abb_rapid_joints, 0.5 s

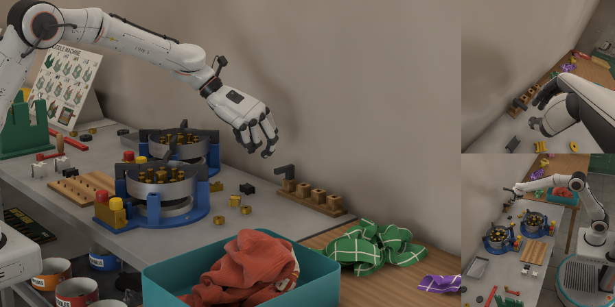R joints 6 29 85 -63 54 94, 784 -184 949, 33 1 -94, 18 -98 6, 28, tips 21 42 177, 33 91 178, 9 91 178, -14 57 94, -31 55 84. Torso joints 437. Base. Camera -455 -1437 1513, 64 70 -31, 74 -68 -1
MoveAbsJ [5.7,29.4,85.0,-63.2,54.3,94.1], vmax, fine, tool0;
g_MoveTo 27.7;
Set_thumb [20.8,41.7,176.7];
Set_index [33.3,90.5,178.1];
Set_middle [9.4,90.9,178.0];
Set_ring [-13.7,56.9,93.8];
Set_little [-30.5,55.5,84.2];
Set_torso [436.5];
Set_base [0.0,0.0,0.0];

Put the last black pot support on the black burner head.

MoveAbsJ [4.3,44.0,63.7,-68.0,75.3,94.7], vmax, fine, tool0;
g_MoveTo 27.3;
Set_thumb [21.1,42.3,176.8];
Set_index [33.2,90.1,178.0];
Set_ring [-13.7,56.9,94.0];
Set_little [-30.3,55.6,84.2];
